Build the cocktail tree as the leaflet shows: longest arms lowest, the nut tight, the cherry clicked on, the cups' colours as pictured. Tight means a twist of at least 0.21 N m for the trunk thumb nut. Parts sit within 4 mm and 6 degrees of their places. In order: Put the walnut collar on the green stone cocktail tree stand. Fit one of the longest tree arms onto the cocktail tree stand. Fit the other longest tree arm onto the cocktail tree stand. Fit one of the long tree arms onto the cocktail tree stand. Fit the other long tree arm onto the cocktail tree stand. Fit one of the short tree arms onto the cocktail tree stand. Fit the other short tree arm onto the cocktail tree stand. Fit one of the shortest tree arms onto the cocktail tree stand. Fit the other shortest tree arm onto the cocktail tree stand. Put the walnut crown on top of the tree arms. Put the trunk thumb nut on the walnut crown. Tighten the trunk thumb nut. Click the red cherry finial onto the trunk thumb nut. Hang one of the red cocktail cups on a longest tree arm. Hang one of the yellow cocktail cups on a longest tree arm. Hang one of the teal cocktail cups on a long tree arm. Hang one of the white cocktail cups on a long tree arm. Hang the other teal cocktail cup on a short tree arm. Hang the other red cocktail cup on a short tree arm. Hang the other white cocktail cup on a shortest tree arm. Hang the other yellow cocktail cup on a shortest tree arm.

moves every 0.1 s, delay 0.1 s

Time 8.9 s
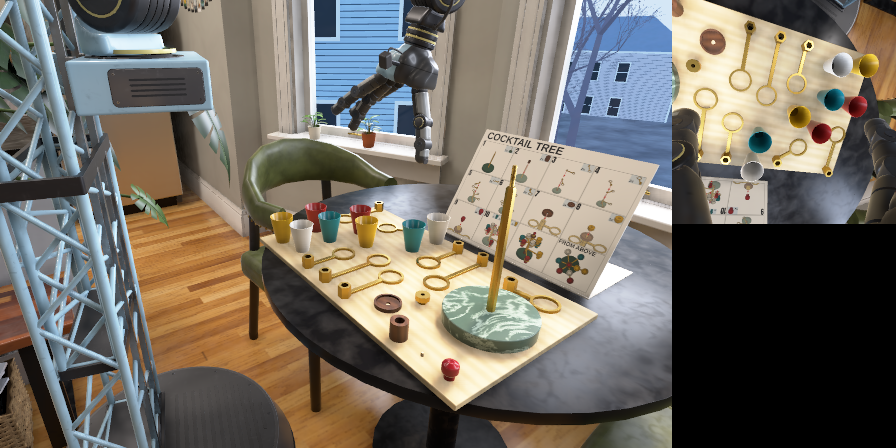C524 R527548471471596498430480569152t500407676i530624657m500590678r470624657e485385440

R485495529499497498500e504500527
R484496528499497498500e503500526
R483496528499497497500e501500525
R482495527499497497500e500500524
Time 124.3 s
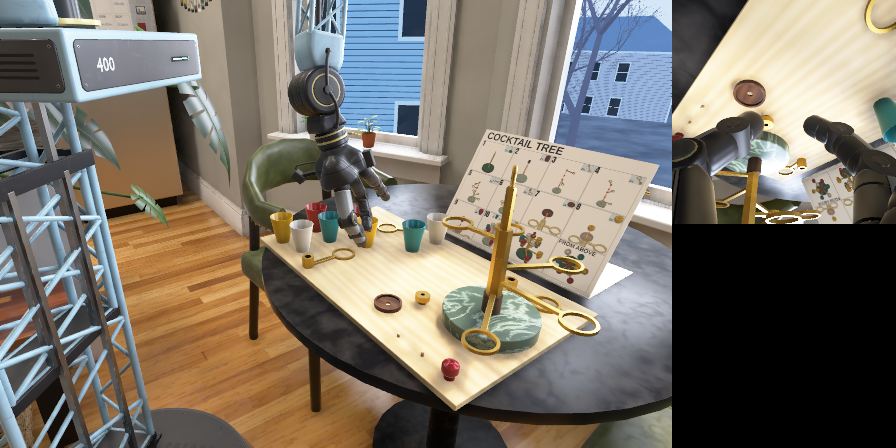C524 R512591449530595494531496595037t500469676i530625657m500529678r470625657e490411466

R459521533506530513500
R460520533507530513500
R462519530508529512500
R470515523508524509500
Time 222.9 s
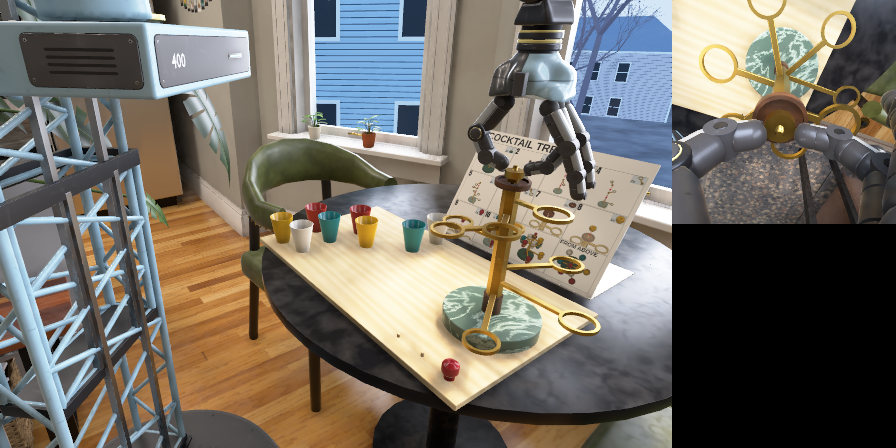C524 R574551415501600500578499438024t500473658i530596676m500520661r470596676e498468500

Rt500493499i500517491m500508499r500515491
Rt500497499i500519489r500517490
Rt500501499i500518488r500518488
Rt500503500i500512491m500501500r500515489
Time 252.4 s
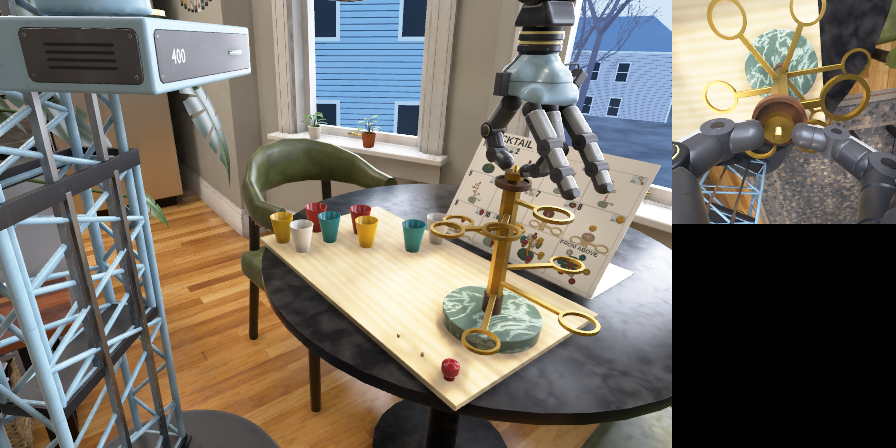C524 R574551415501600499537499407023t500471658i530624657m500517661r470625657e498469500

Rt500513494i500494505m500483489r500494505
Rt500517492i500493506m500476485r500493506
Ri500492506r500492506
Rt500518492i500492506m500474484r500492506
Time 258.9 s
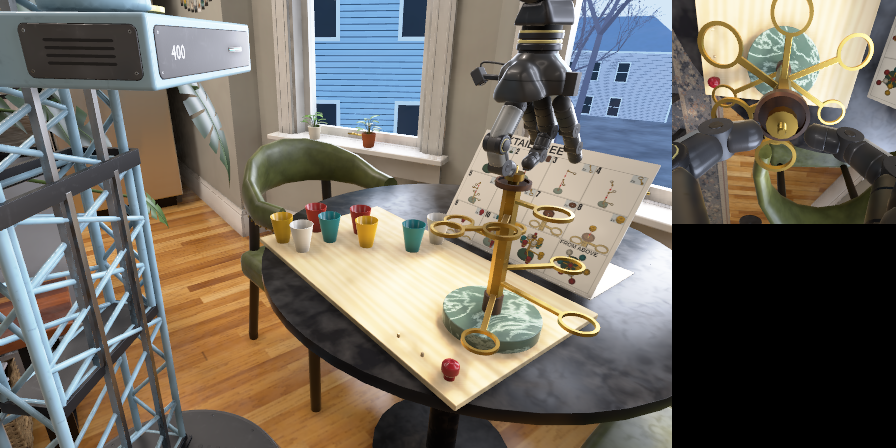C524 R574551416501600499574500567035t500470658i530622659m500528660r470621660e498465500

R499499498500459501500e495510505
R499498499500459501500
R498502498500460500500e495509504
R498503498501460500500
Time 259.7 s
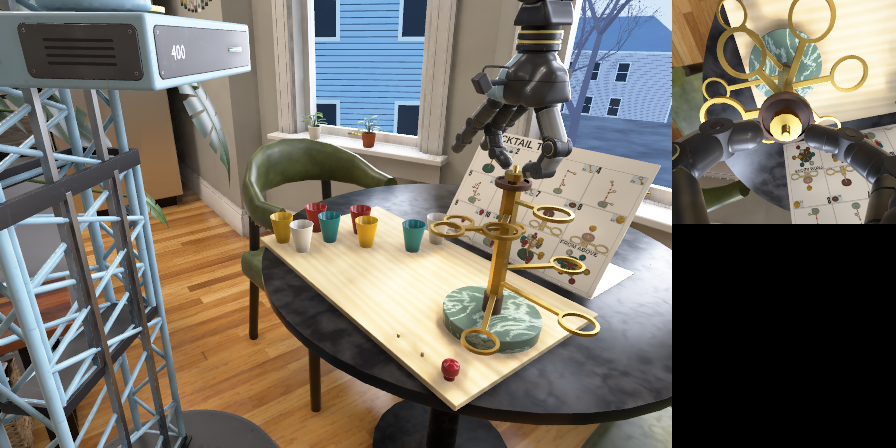C524 R574551416500600500461501592035t500470658i530624657m500528660r470624657e498466500

R499500498500478500500
hold
hold
hold
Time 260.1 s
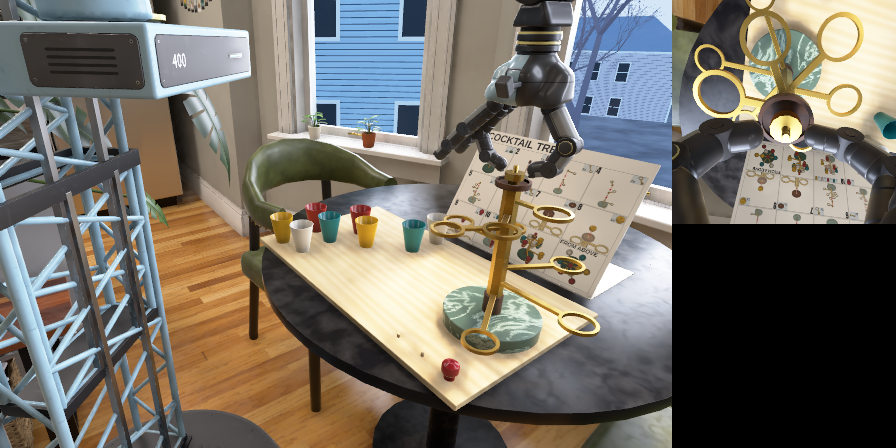C524 R574551416501600500432501573035t500470658i530624657m500528660r470624657e498466500

hold
hold
hold
R498500499
hold
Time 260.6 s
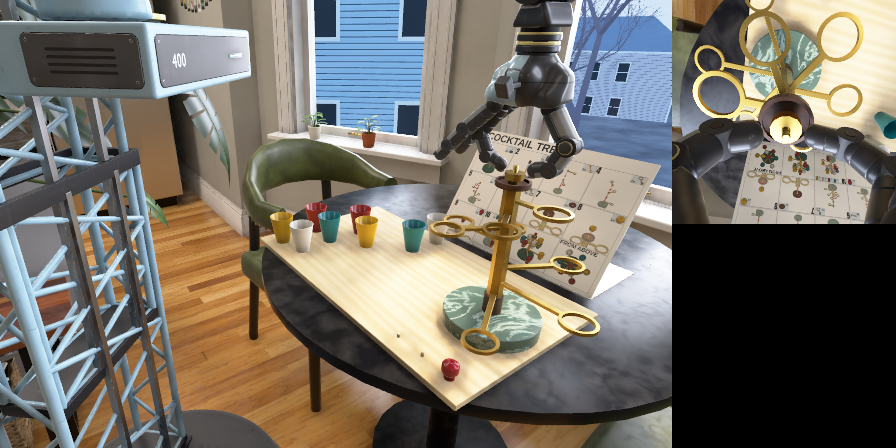C524 R574551416501600499432501574035t500470658i530624657m500528660r470624657e498466500

hold
hold
R498503497t500502500m500498500
R497505497t500505500m500495500
Rm500495500
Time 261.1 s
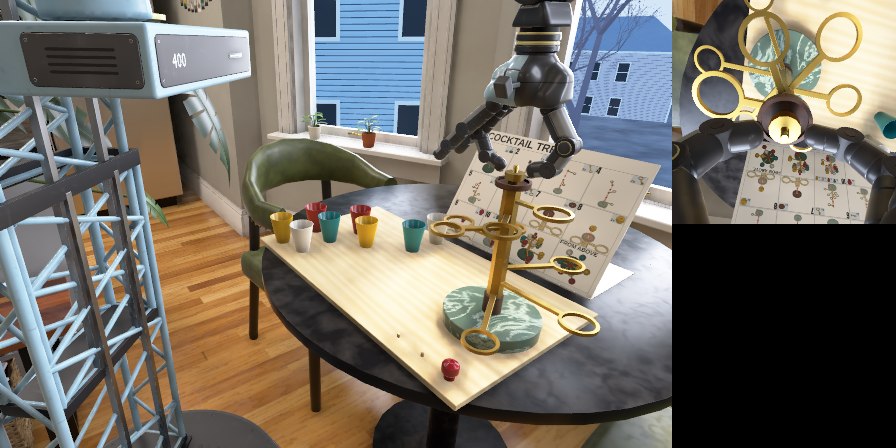C524 R573552416500600499432501574033t500471658i530624657m500527660r470624657e498466500

R499502498t500504500m500495500
Rt500503500m500495500
Rt500503500m500500499
Rt500498499m500499499
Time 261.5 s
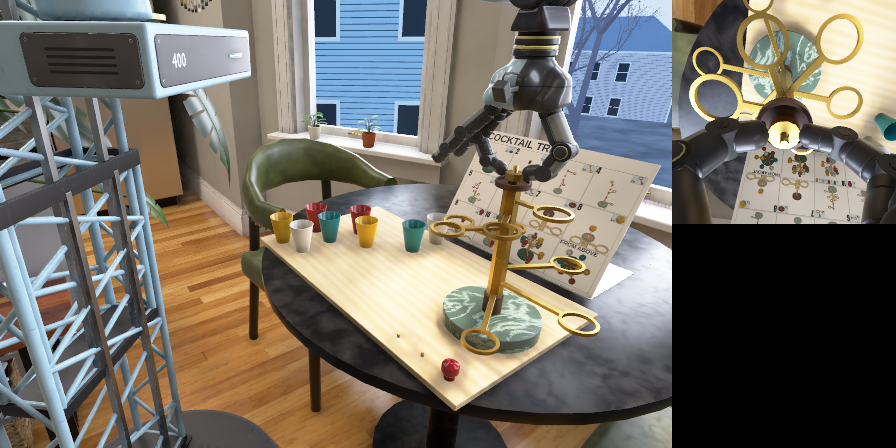C524 R573552416501600499432501574024t500475658i530624657m500523661r470624657e498467500

R499501498500502500500t500503497i500497503m500490495r500497503
R499501498500517500500t500509494i500493506m500480490r500494505
R499500498500532500500t500513493m500475486r500493506e496508503
R500500498501540500500i500492506m500476487r500492506
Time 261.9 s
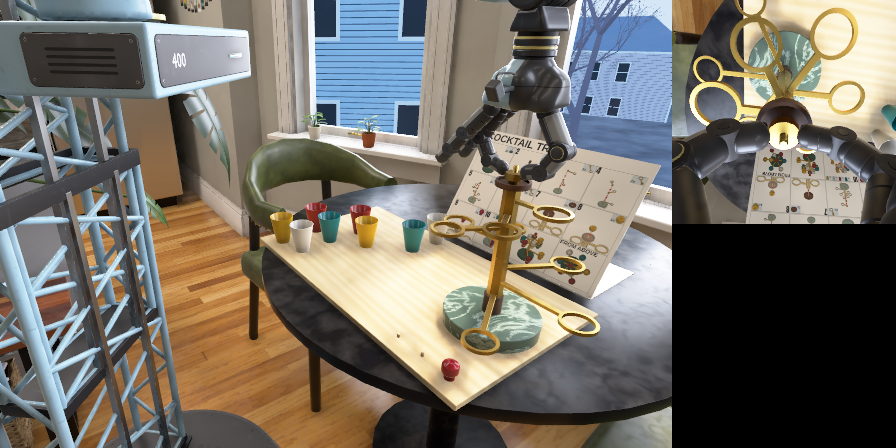C524 R573553416500600499451501587023t500476656i530619662m500522659r470619661e498466500

R501500498500541500500t500513494i500492506m500475487r500492506
R501500497500541500500i500492506r500492506e496509505
R501500497500542499500i500492505m500475486r500492505
R501501497500542499500i500492505r500492505e496510504
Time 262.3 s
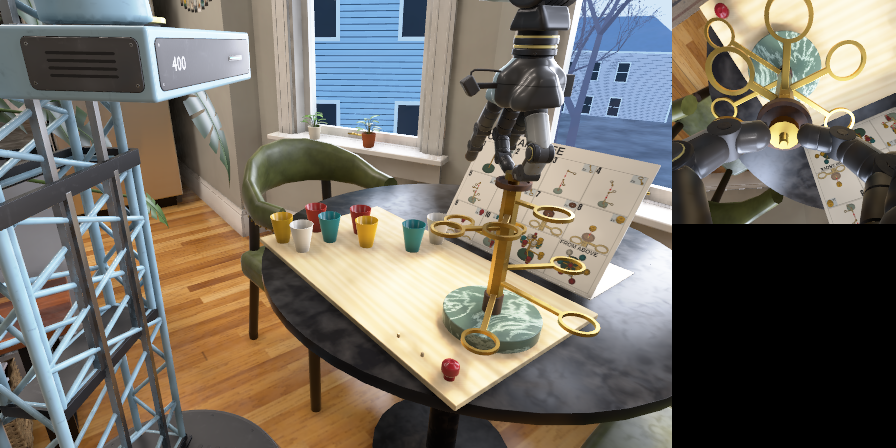C524 R573552416500600499510501599022t500476657i530610668m500522660r470610668e498466501

R500501497501541500500i500492505r500492505
R501501496501541500500i500492505r500492505
R501501495500542500500m500475485r500492504e497509503
R500501495500542500500e497512503
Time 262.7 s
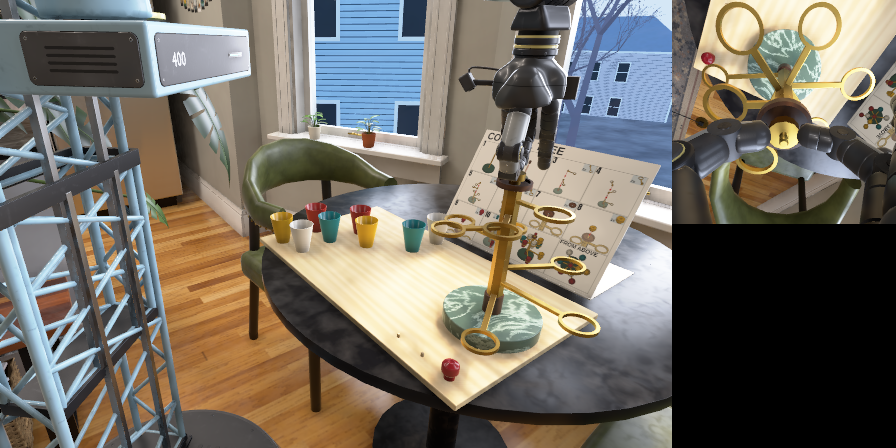C524 R573552416500600500565500576022t500476657i530601674m500522660r470601674e498466500

R500502496500542500500i500499500r500495502e496510504
R500501495500542500500r500496502e497507503
R499501494500542500500e497509503
R499501494500541500500i500497501
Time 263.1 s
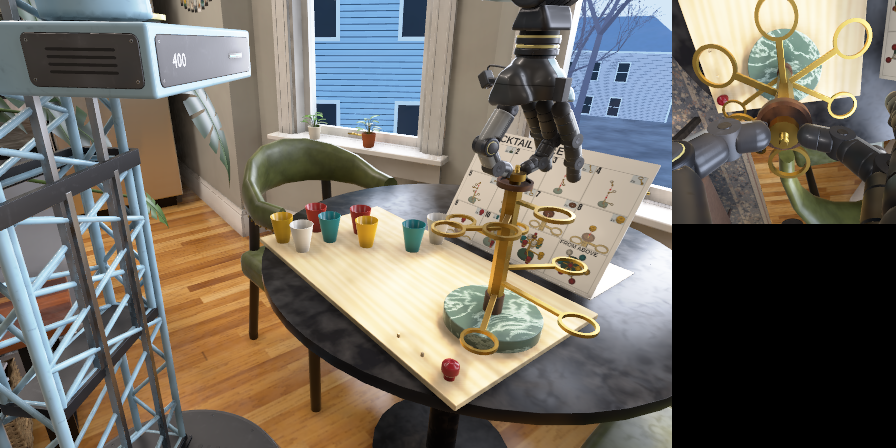C524 R574552416500600500595500533022t500476657i530599674m500522660r470596676e498466500

R498502495500535500500
R497502495500528500500
R495501497500525500500i500497501e494509506
R496501500500524500500e493510507
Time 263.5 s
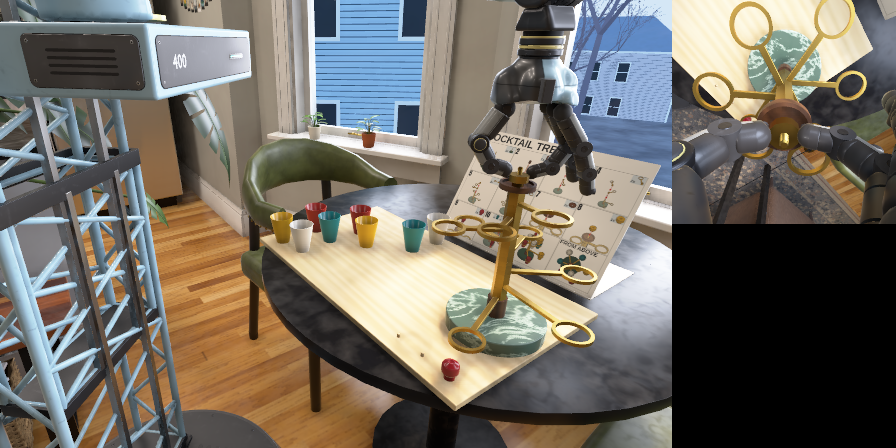C524 R574552415500600499599500486022t500477657i530597675m500522660r470594677e499466500

R496501499500524500500e494509505
R496501498501523500500e495508505
R496501497501515500500
hold
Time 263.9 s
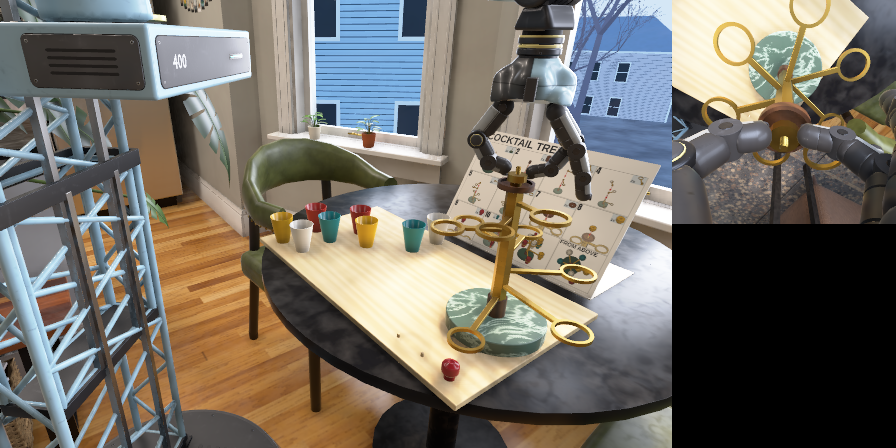C524 R574552415500600500589500455021t500477657i530594676m500522660r470594677e499466500

hold
hold
R496500497t500509496m500480489
R497499495t500503499m500493497
R498498494t500499500m500500501
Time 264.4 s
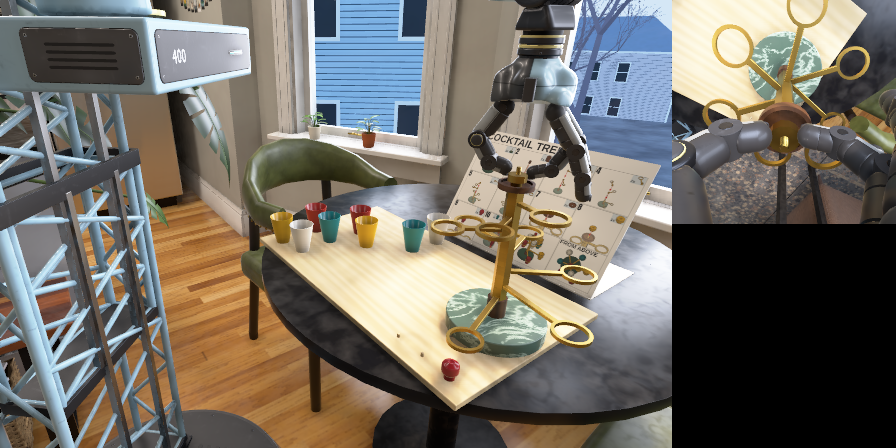C524 R574552415500600500589500454021t500477657i530594676m500522661r470594677e499466499

R499497494m500501500
R498497495t500498500
R499499496t500498500m500501500
Rt500495500i500514493m500504499r500514493
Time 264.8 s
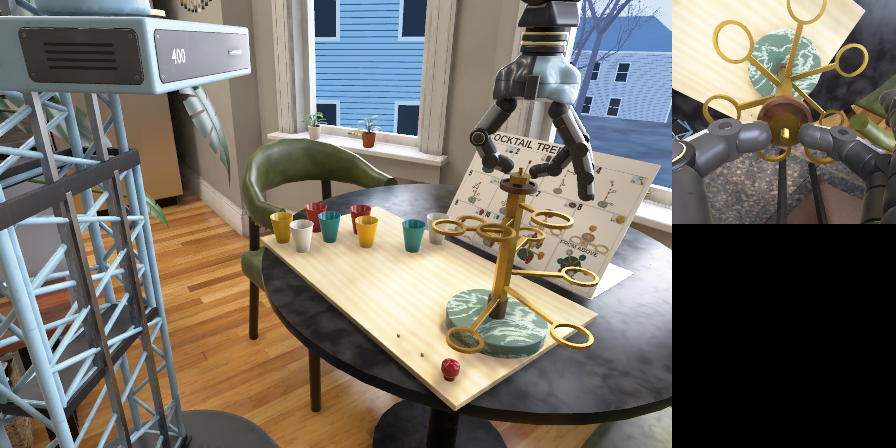C524 R574551414500600500588500453023t500477657i530594676m500522661r470594677e500465499

R500499498t500492500i500520489m500507499r500519489
R499499498t500492501i500520488m500507500r500523486
Ri500516489m500505500r500515489
Ri500512491r500512491
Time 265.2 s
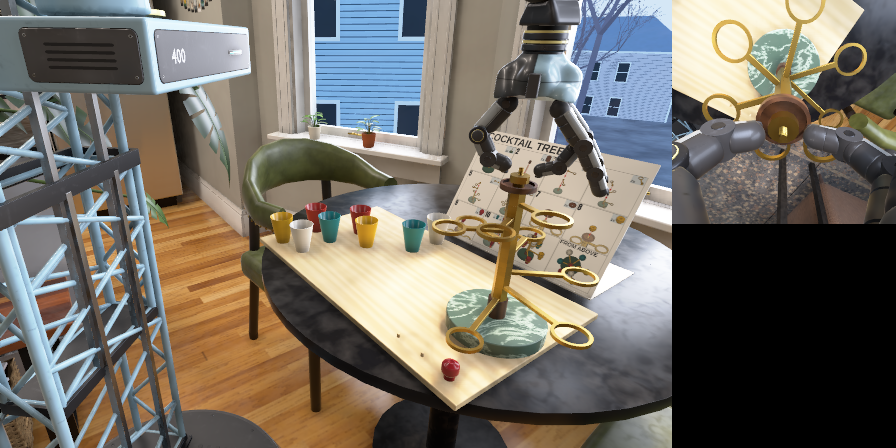C524 R575551413500600500588500453035t500470657i530612667m500528660r470612667e500465498

hold
Ri500504496
R499495498r500504496
R499488498i500501498
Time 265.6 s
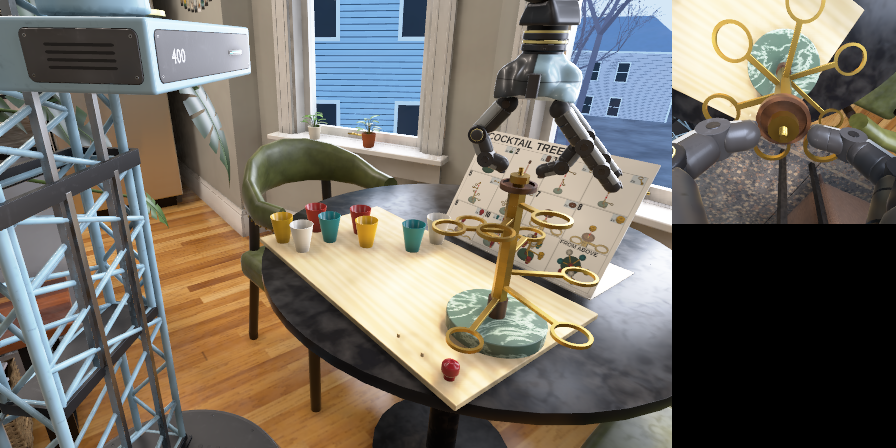C524 R575551413500600500588500453040t500467658i530624658m500530660r470622659e500465498

R499474499i500505496r500503497
R498462499i500505496r500503497e491489507
R498454498e491485506
R499453498e492486505
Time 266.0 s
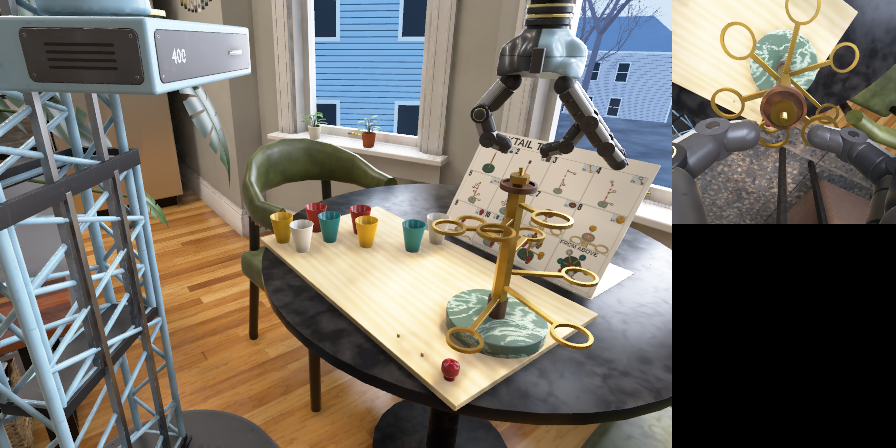C524 R575538414501600500588499453040t500467658i530623658m500531660r470621660e499456499

R499462498e493488504
R499476498r500503497e495497504
R499489498e496503504
hold
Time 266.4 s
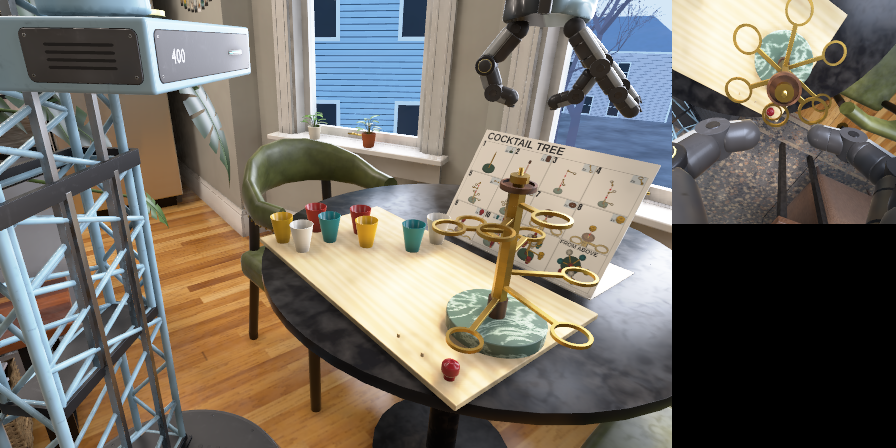C524 R574524414501600500588499453040t500467658i530625657m500531660r470620661e498450498

Rr500503497
hold
Rr500503497
Rr500503497
R500501497r500503497
R500501496501500499500
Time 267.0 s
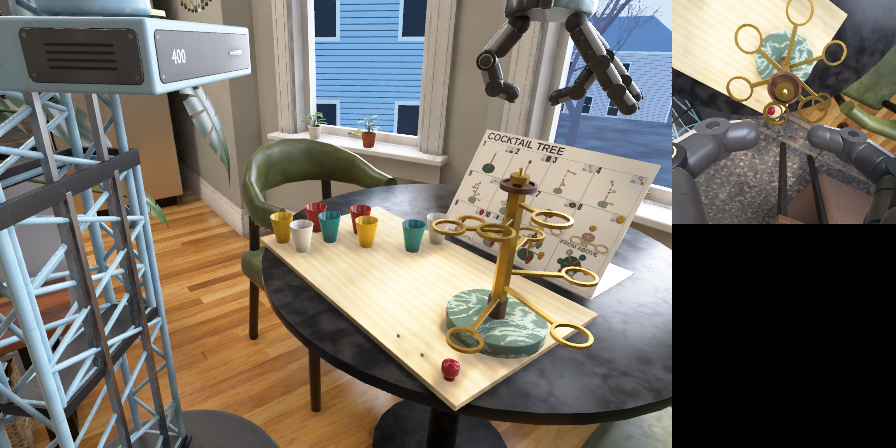C524 R575523414500600500588500453040t500467658i530625657m500531660r470617664e498450498

R500502495502499499500
R500503495502499499500
R500505495502499498500
R501505494503498498500r500506495e500503501
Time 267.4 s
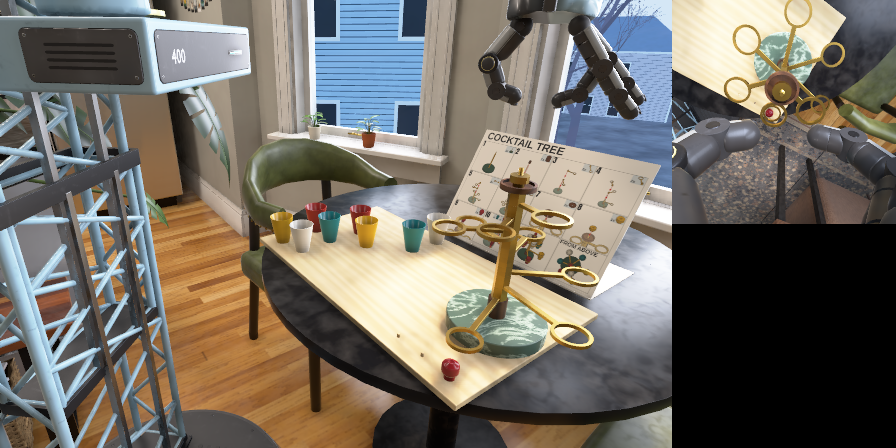C524 R575525412502600502589499454040t500467658i530625657m500531660r470616665e500449496

R501505493503498497500e501500499
R502506491504498497500e502499498
R501507491504498497500r500505496e502499498
R502507491504498496500r500505496e502499498
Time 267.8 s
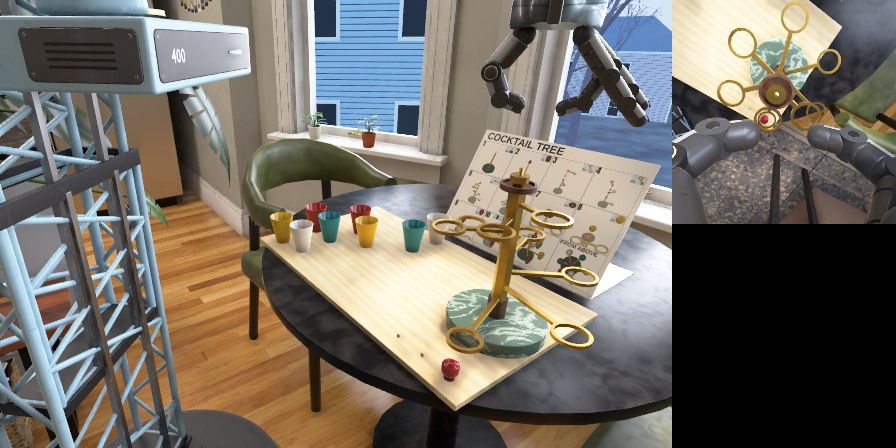C524 R576527410505600507590499457040t500467658i530625657m500531660r470618663e502446494

R502507491504497496500r500505496e502499498
R502508490504497495500r500504496e503499496
R502508490505497495500e502496497
R503508490505497494500e503494495
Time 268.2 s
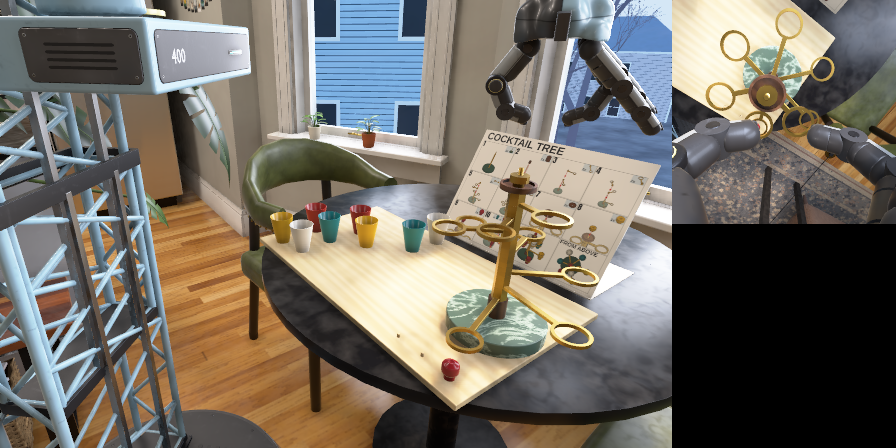C524 R578531407511598515592495461040t500467658i530625657m500531660r470623658e507439487

R502508489504497494500e502493495
R503508488504498493500e502493494
R503508489504498492500e502493494
R503508489504497492500e502492494
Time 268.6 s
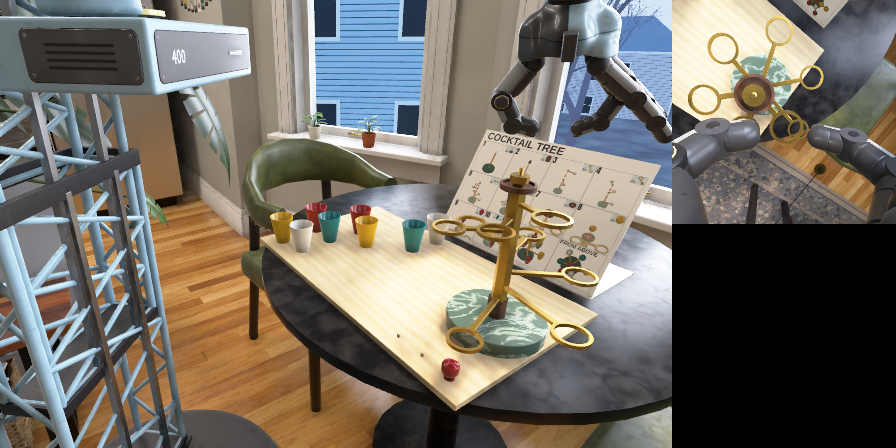C524 R580534404519596521593490463040t500467658i530625657m500531660r470624657e510434481

R502508489504497492500e502491493
R502507488504498491500e502489491
R503506487503498491500e501488491
R503505488502499491500e500488490
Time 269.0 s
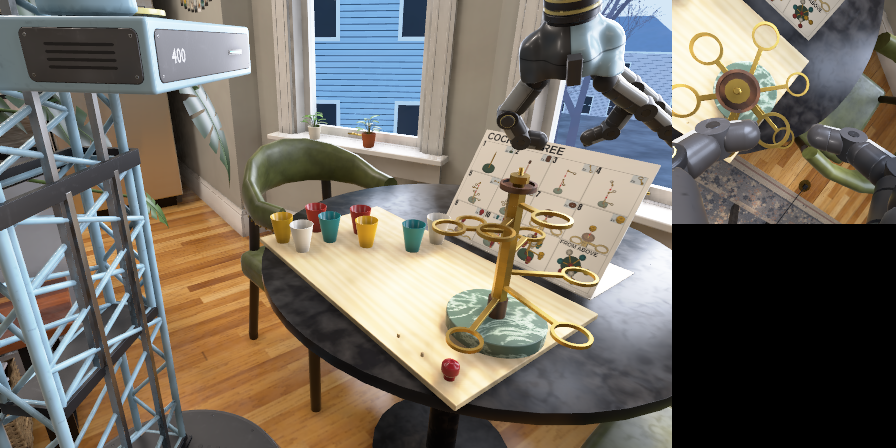C524 R583537400531591529592479467040t500467658i530625657m500531660r470624657e516425469

R502505488502499490500e498485492
R501505488501499490500e498485491
R502504488501499490500e498485490
R502502488500500490500e496483490
